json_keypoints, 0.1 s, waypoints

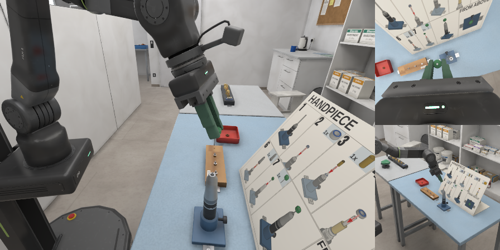R 588 -346 1079, 38 -15 -91, -48 -88 -5, 20. Camera 486 -666 1254, 13 88 -45, 99 -15 0
{"arm": {"points": [542.1, -328.0, 1188.8, 597.1, -328.8, 1080.3, 578.0, -363.5, 1078.1]}}

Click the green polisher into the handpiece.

{"arm": {"points": [530.5, -364.1, 1178.6, 581.0, -371.9, 1069.6, 572.1, -389.8, 1068.6]}}
